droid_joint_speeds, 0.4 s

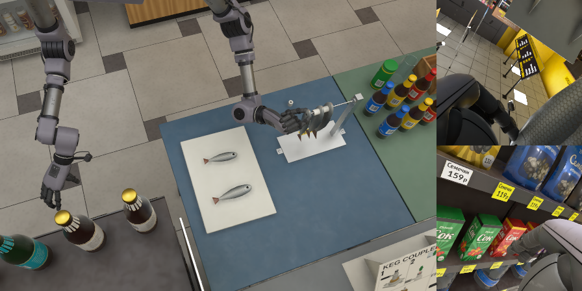R joints 3 -3 80 153 38 -141, 525 -173 45, 21 -1 -98, 89 -40 20, 96, tips 15 -12 123, 26 105 124, 5 106 125, -16 106 122, -40 102 103. L joints -17 32 65 -95 -78 47, 286 651 271, -26 89 38, -96 -20 -20, 8, tips 13 -28 124, 21 -56 126, 5 -45 63, -12 -43 56, -28 -40 51. Torso joints 629. Base. Camera 913 346 1340, -42 1 -91, -4 100 3

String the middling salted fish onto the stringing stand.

[0.00, 0.00, 0.00, 0.00, 0.00, 0.00, 0.00, 0.000, 0.000, 0.000, 0.000, 0.000, 0.000, 0.000, 0.000, 0.000, 0.000, 0.000, 0.000, 0.000, 0.000, 0.000, -0.01, 0.01, 0.00, 0.00, 0.00, 0.01, 1.00, 0.000, 0.000, 0.000, 0.000, 0.000, 0.000, 0.000, 0.000, 0.000, 0.000, 0.000, 0.000, 0.000, 0.000, 0.000, 0.000, 0.000, 0.000, 0.000]
